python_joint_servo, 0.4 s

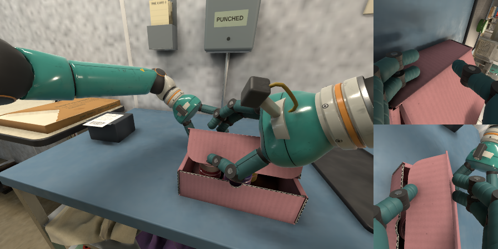R joints 72 54 -76 129 -159 41 -83, 426 35 137, 46 71 -53, 76 -1 65, 43, tips 0 -32 146, 12 28 146, -12 28 146. L joints 70 36 -50 55 -63 71 -74, 570 45 72, -10 -80 -60, 8 -61 79, 40, tips 0 29 145, 12 -28 146, -12 -28 146. Torso joints 463. Base. Head 16 23. Camera 196 25 265, 88 25 -40, 27 -96 0
right.servo_j([1.252, 0.949, -1.320, 2.257, -2.768, 0.719, -1.447])
right.gripper.move(0.043)
right.move_thumb(0.000, -0.032, 0.146)
right.move_index(0.012, 0.028, 0.146)
right.move_middle(-0.012, 0.028, 0.146)
left.servo_j([1.214, 0.623, -0.867, 0.953, -1.106, 1.231, -1.287])
left.gripper.move(0.040)
left.move_thumb(0.000, 0.029, 0.145)
left.move_index(0.012, -0.028, 0.146)
left.move_middle(-0.012, -0.028, 0.146)
torso.move(0.463)
base.move(0.000, 0.000, 0.000)
head.move(0.278, 0.409)

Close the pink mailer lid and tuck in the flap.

right.servo_j([1.238, 0.944, -1.312, 2.249, -2.767, 0.717, -1.461])
right.gripper.move(0.016)
right.move_thumb(0.000, -0.020, 0.143)
right.move_index(0.012, 0.020, 0.145)
right.move_middle(-0.012, 0.020, 0.145)
left.servo_j([1.214, 0.623, -0.867, 0.954, -1.106, 1.231, -1.286])
left.move_middle(-0.012, -0.028, 0.147)
